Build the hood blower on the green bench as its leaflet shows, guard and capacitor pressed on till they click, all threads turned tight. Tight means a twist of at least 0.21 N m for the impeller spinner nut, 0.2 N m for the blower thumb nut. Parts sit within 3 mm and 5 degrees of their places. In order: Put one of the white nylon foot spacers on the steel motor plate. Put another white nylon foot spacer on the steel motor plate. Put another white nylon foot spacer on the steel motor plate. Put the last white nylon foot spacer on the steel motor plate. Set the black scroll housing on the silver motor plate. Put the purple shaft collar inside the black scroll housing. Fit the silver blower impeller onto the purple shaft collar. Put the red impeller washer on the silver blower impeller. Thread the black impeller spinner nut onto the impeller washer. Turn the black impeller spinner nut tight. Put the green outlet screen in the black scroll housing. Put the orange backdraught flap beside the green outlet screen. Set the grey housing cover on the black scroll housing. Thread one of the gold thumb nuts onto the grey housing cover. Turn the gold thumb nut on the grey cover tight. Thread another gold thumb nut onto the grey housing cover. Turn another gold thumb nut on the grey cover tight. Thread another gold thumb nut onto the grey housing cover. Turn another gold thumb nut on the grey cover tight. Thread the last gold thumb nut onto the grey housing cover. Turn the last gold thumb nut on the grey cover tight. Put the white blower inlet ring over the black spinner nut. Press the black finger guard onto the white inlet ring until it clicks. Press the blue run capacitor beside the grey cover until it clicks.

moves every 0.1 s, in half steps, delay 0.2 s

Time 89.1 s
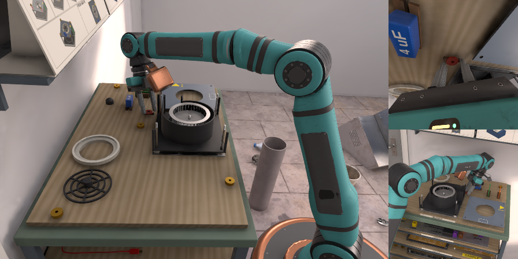C534 R471631472522591466584500553025

hold
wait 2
R505480504500502504500
R508458509500504507500
R519426519500508514500
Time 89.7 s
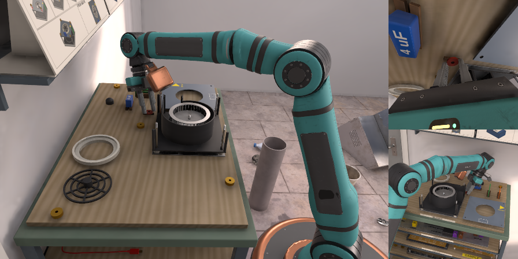C534 R471631472522591466584500554025

R531404523499512520500
R547390517498516518500
R560388504499518513500
R569408482499518506500
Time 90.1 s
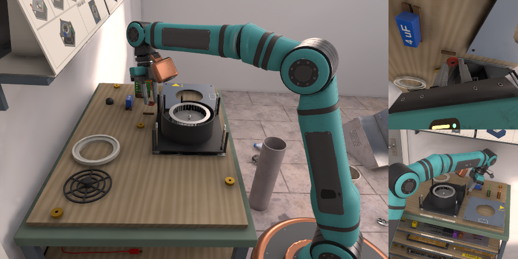C534 R474621475514592465586506550025

R577434460498518501500
R581464431498516497500
R585488407499516491500
R584506391499514487500
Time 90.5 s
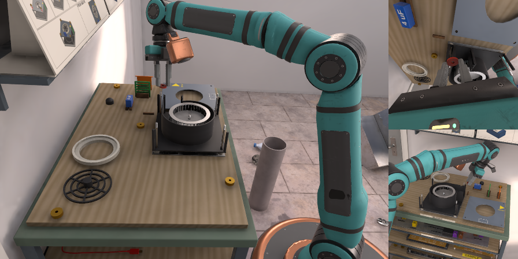C534 R485604473505593463591512540025

R581516386500512486500
R570524398499508487500
R556530414500504488500
R537532440499500491500
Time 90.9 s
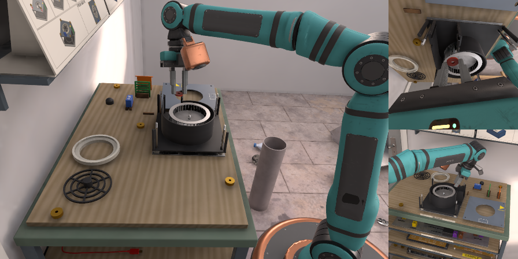C534 R499604456507592462595506531025

R524528460
R513516480
hold
hold
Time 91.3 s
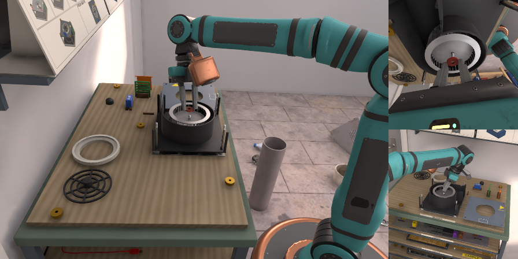C534 R507610444512591461595500530025

hold
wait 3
R502500499501500497500
R500504500500500496500
R498506501
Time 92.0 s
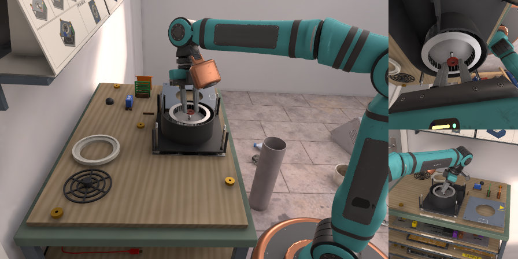C534 R508611443512591461595500530025

R500508500
R502508499
R503510498
R502510499
